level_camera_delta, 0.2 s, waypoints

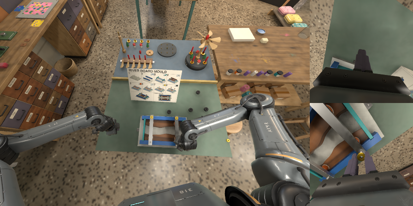R 166 764 21, 0 100 0, 84 0 -54, 22. L -273 754 115, 0 100 0, -21 0 98, 0. Base. Head -12 67. Camera 1706, 0 92 39, 100 0 0

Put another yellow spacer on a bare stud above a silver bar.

R499508499500500500478 L502501500500501500501 B500500500
